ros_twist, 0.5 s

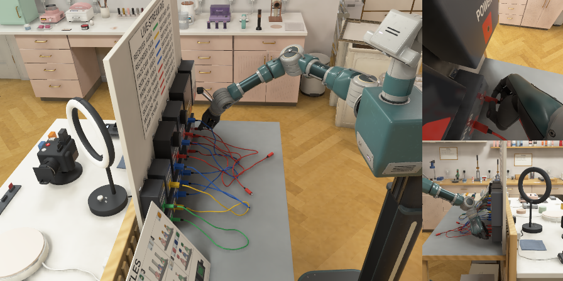R 626 -489 40, 57 26 -78, -11 -92 -38, 0, tips 17 36 107, 18 57 110, 7 46 62, -10 43 56, -22 42 50. Base. Camera 576 899 972, 0 -81 -58, -100 3 -3

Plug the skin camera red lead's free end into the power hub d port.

twist: {linear: {x: 0.010, y: 0.003, z: 0.003}, angular: {x: 0.00, y: -0.02, z: -0.01}}
gripper: {position: 0.000}
thumb: {thumb_x: 0.000, thumb_y: 0.000, thumb_z: 0.000}
index: {index_x: 0.000, index_y: 0.000, index_z: 0.000}
middle: {middle_x: 0.000, middle_y: 0.000, middle_z: 0.000}
ring: {ring_x: 0.000, ring_y: 0.000, ring_z: 0.000}
little: {little_x: 0.000, little_y: 0.000, little_z: 0.000}
cmd_vel: {linear: {x: 0.000, y: 0.000}, angular: {z: 0.000}}
